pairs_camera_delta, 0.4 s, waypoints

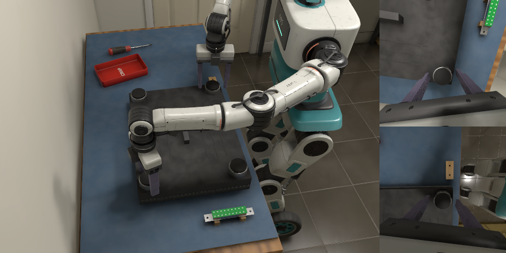R 87 -160 1386, -1 67 74, 100 0 1, 84. L -124 160 1111, -1 68 74, 45 66 -60, 84. Base. Camera 1020, 1 -67 -74

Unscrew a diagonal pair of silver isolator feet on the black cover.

R: position x=+0 y=+10 z=+12 rotation rx=+0.0 ry=+0.4 rz=+0.5 grip=-36 | L: position x=+0 y=+0 z=+1 grip=-32 | base forward=+0 left=+0 turn_left=+0.0
